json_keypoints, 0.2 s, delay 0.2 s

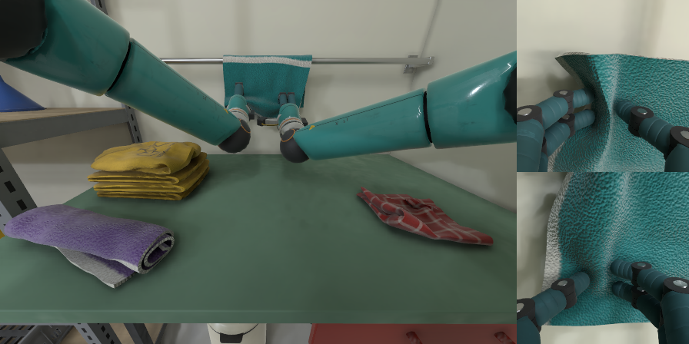R 784 -80 1036, 96 1 27, -27 0 96, 20, tips 0 -22 143, 12 15 145, -12 16 145. L 787 51 1054, 97 0 25, -25 1 97, 19, tips 0 21 143, 12 -16 145, -12 -15 144. Base. Head 0 24. Camera 201 0 1073, 91 0 -41, 0 -100 0
{"right": {"points": [668.4, -80.8, 1004.1, 789.4, -79.5, 1016.7, 778.7, -79.6, 1055.5], "thumb": [0.0, -21.8, 143.4], "index": [11.5, 15.2, 144.7], "middle": [-11.5, 15.9, 144.8]}, "left": {"points": [671.1, 51.4, 1023.8, 782.4, 51.4, 1072.8, 792.3, 51.2, 1034.8], "thumb": [0.0, 21.0, 143.4], "index": [11.5, -16.0, 144.9], "middle": [-11.5, -14.9, 144.4]}, "base": [0.0, 0.0, 0.000], "head": [-0.002, 0.418]}

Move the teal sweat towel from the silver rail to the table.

{"right": {"points": [666.5, -80.1, 999.5, 785.5, -78.8, 1019.4, 779.0, -78.9, 1043.2], "thumb": [0.0, -14.3, 142.1], "index": [11.5, 7.3, 143.1], "middle": [-11.5, 7.7, 143.3]}, "left": {"points": [669.3, 51.7, 1016.6, 782.5, 51.5, 1058.3, 788.5, 51.4, 1035.0], "thumb": [0.0, 13.6, 142.1], "index": [11.5, -7.8, 143.5], "middle": [-11.5, -7.9, 144.2]}, "base": [-0.1, 0.1, 0.000]}
